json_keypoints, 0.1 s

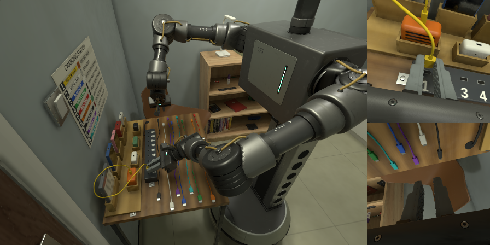R 496 -341 124, -7 -49 -87, 99 -15 0, 16. L 620 2 74, 86 -12 -50, -14 -99 0, 15. Base. Camera 596 525 728, -20 -75 -63, -96 29 -4
{"right": {"points": [504.5, -282.2, 228.3, 478.0, -338.7, 124.3, 513.3, -343.9, 124.2]}, "left": {"points": [517.3, 16.4, 134.4, 617.7, -15.4, 74.4, 622.6, 19.0, 74.4]}, "base": [0.0, 0.0, 0.000]}

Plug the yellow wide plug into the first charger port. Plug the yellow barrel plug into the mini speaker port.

{"right": {"points": [504.5, -282.2, 228.4, 478.0, -338.6, 124.3, 513.4, -343.8, 124.3]}, "left": {"points": [517.4, 15.3, 132.2, 618.9, -9.1, 72.2, 621.7, 10.7, 72.2]}}
